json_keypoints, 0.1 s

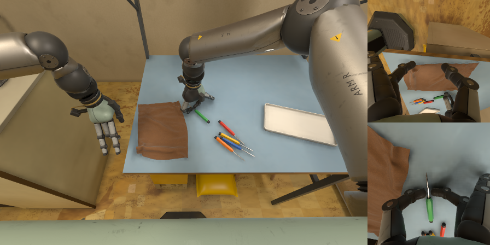R 602 -46 1, 3 -4 -100, 64 -76 5, 8, tips 0 -14 129, 23 101 131, 0 11 131, -23 103 129. L 460 232 71, 0 -18 -98, 100 2 0, 54, tips 0 36 145, 23 -101 131, 0 -36 147, -23 -102 129. Base. Camera 128 1 577, 57 -1 -82, -1 -100 0
{"right": {"points": [598.7, -41.0, 121.0, 593.0, -35.1, 0.5, 610.7, -56.2, 1.8], "thumb": [0.0, -13.9, 129.0], "index": [23.0, 100.5, 131.1], "middle": [0.0, 11.4, 130.6], "ring": [-23.0, 102.6, 128.9]}, "left": {"points": [459.5, 253.7, 188.7, 496.6, 232.8, 70.5, 422.5, 231.5, 70.7], "thumb": [0.0, 36.3, 144.6], "index": [23.0, -100.6, 131.0], "middle": [0.0, -35.5, 146.6], "ring": [-23.0, -102.5, 129.4]}, "base": [0.0, 0.0, 0.000]}

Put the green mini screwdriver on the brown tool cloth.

{"right": {"points": [598.7, -41.1, 120.9, 595.4, -38.0, 0.6, 608.4, -53.5, 1.5], "thumb": [0.0, -9.9, 129.0], "index": [23.0, 103.4, 128.3], "middle": [0.0, 6.4, 130.6], "ring": [-23.0, 102.2, 129.3]}, "left": {"points": [459.3, 253.8, 188.7, 496.6, 232.9, 70.6, 422.2, 231.7, 70.8], "thumb": [0.0, 36.6, 144.6], "index": [23.0, -103.8, 127.9], "middle": [0.0, -35.7, 146.4], "ring": [-23.0, -102.5, 129.6]}, "base": [0.0, -0.1, 0.000]}
